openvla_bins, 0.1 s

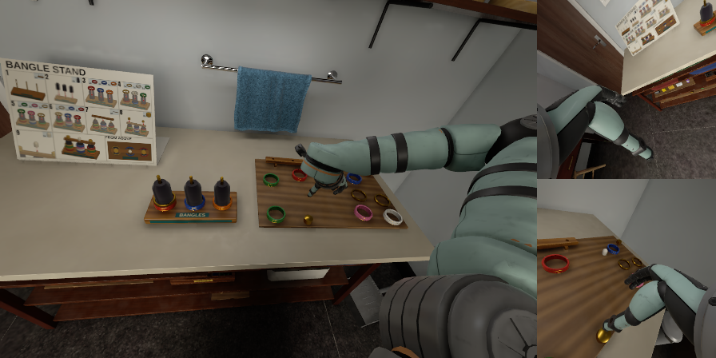R 157 36 600, -22 54 82, 93 -15 35, 69, tips 13 -2 105, 17 80 105, 3 79 105. L -480 208 -9, -14 74 66, 58 60 -55, 81, tips 13 10 103, 18 -89 104, 3 -90 105. Base. Head -37 31. Camera 521, 14 -74 -66

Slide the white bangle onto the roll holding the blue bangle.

146 133 133 128 131 131 218 128 128 128 128 128 128 128 128 128 128 128 128 128 128 128 255 128 128 128 128 128 128 128 128 128 128 128 128 128 128
